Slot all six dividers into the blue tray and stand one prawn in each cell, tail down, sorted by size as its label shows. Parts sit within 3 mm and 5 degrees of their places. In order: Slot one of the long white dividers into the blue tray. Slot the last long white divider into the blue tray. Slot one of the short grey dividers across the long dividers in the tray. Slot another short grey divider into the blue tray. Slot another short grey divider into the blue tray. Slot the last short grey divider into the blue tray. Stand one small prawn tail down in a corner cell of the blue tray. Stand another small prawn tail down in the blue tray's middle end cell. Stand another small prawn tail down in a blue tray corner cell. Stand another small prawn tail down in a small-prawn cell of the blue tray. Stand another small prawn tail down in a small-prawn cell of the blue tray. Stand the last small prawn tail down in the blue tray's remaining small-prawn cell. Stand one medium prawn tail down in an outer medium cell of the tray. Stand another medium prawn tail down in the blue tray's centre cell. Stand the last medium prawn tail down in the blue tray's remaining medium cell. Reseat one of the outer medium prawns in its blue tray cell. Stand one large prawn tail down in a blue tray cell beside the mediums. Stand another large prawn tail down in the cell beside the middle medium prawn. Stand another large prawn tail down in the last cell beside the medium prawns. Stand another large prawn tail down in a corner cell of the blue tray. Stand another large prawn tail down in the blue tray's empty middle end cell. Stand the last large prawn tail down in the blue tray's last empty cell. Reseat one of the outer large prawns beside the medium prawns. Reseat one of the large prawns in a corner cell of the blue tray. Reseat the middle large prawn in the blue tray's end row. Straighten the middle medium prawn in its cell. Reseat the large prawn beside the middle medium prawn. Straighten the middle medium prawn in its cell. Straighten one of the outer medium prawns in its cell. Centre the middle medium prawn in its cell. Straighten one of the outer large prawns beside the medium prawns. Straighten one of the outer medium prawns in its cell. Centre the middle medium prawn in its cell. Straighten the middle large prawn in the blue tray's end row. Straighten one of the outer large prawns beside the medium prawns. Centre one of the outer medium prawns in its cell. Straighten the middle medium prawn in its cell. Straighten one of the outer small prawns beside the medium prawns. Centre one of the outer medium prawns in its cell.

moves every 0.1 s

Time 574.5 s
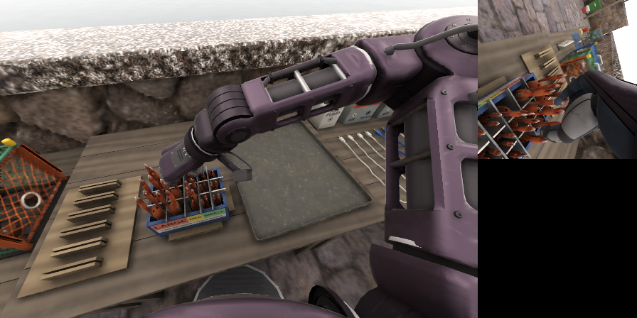C550 R470575299484593534409500458021t513515605i513563606m505536562r491534555l482533550e562521303 E499550

hold
R499500500
R499501500
R498507502
R496514505500499500500
R495523509e493512507
R494529511500499500500
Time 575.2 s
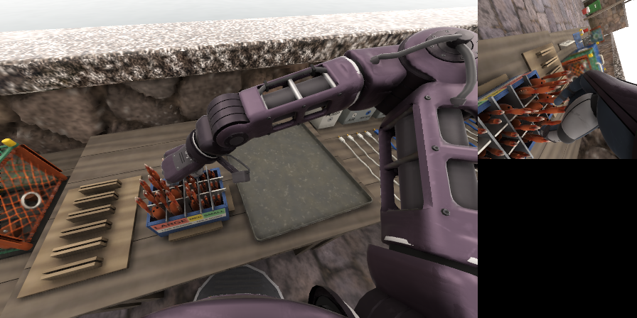C550 R469580301484593534410500457021t513515605i513563606m505536562r491534555l482533550e561524305 E499550

R494529510500499499500
R495525508
R496519506
R497516505
R497509503
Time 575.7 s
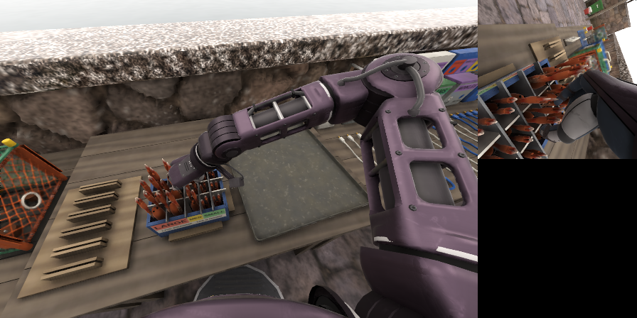C550 R468592305484593533410500456021t513515605i513563606m505536562r491534555l482533550e558532308 E499550

hold
hold
Rt500505500i500494500
hold
Rt500505500i500493500
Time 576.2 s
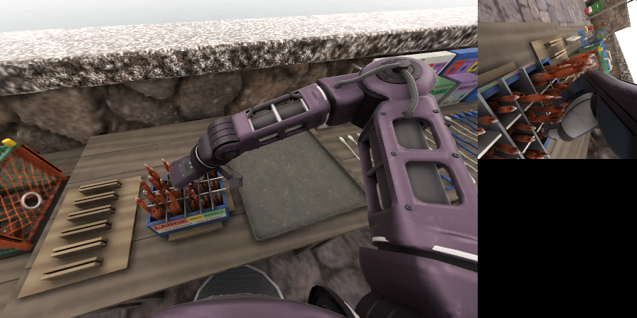C550 R467593305484593533410500456015t513519605i513558606m505536562r491534555l482533550e558532309 E499550

Rt500505500i500493500
Rt500501499i500497499
Rt501505498i501494498m500500499r500500499l501500499
Rm500500498r500500498l501500498
Rt500507499m500500497r500500497
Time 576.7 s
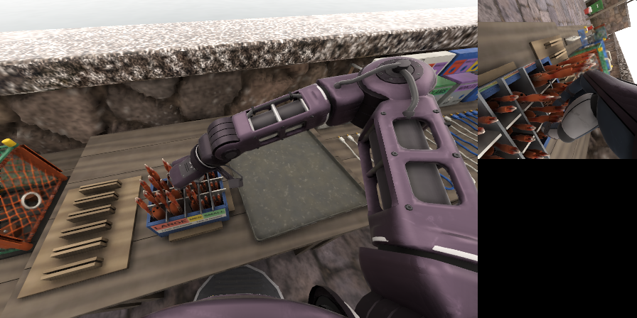C550 R467593305484593533410500456013t513520604i513556605m505536561r491534554l482533548e558532309 E499550

Rm500500497l500500498
hold
hold
R499499499t500505499m500500499r500501499l500501499
R499497499
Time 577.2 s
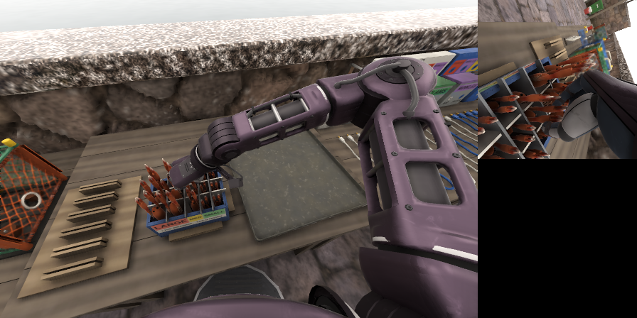C550 R467593305484593533410500456013t513520604i513556605m505536558r492534552l482534547e558532309 E499550

R499496499500498500500
R499496499500497500500
R499498499500493500500
R499499500501490500500
R499500500500488500500
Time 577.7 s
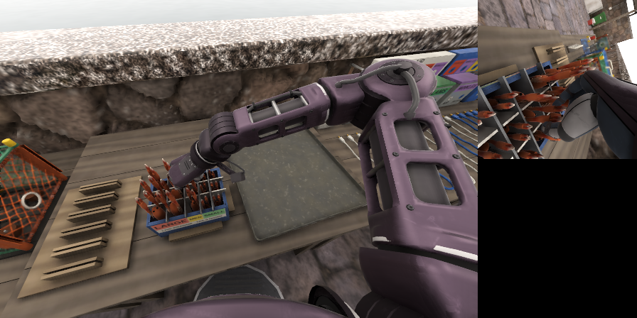C550 R467592305480593532415500447013t513520604i513556605m505536558r492534551l482534546e558533309 E499550

R498500500500488500500
R498500500500489500500
R498500499500490500500
R499499499500494500500
hold
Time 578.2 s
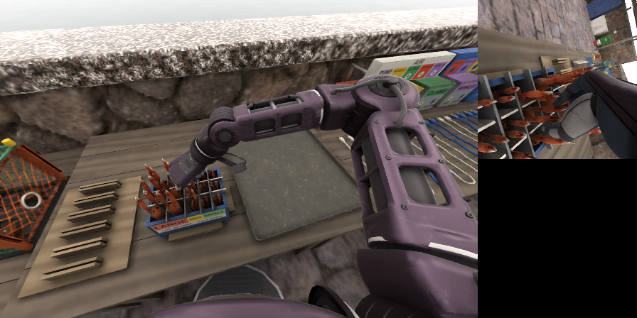C550 R467592305476593528424500435013t513520604i513556605m505536558r492534551l482534546e558539310 E499550

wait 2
R499500499
hold
R498500499
R498500500
R498500500
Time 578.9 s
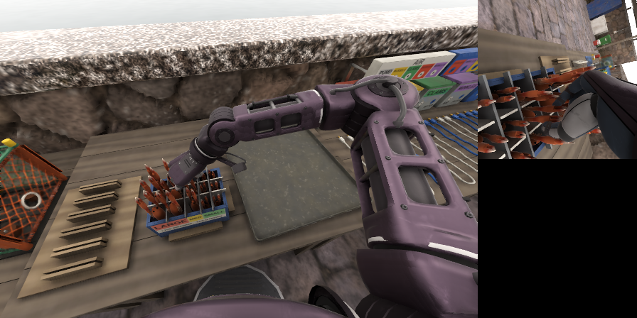C550 R466592306476593528424500435013t513520604i513556605m505536558r492534551l482534546e558539310 E499550

hold
R499501499e499499500
R499503499e499499500
R499504499e499500500
R499504499e499501500
